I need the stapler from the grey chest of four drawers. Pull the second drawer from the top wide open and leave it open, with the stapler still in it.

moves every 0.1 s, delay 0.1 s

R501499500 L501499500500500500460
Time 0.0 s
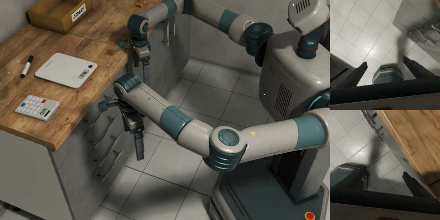C546 R471785580500600500463500593128e525729645 L472760458500600500463500593128e540705409

L501502502502500501460
L500507506504499503460
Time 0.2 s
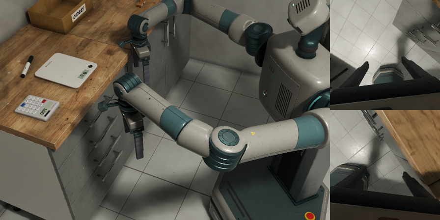C546 R471786580500600500463500593128e525729645 L472761458500600500463500593088e540706409

L498516513507497505460
R501498499 L496524519510496507468
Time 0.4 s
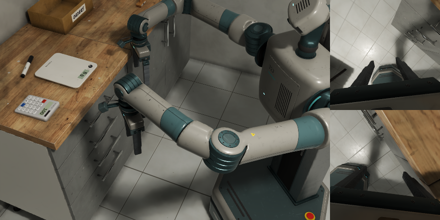C546 R471786580500600500463500593128e525729645 L471762460499600502462497593062e540706408

L493532526514495510500
L492538531517494512500
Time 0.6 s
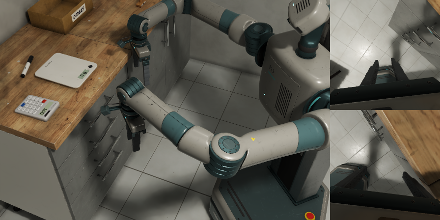C546 R471785580500600500463500593128e525729645 L470767464493599509460489591044e541712405

L492543535519493514500
L491544536520493514500
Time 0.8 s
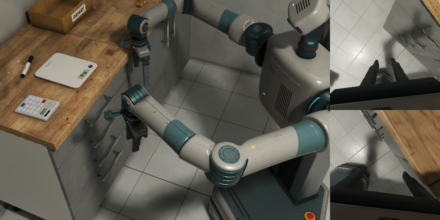C546 R471785580500600500463500593128e525729645 L468774469485597519458477588044e542719401

L491544537521493515500
L490543537521493515500
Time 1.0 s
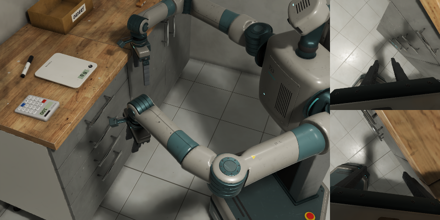C546 R471785580500600500463500593128e525729645 L467780474479594526457467584044e543723399

L490543537521493515500
L490543537521493515500
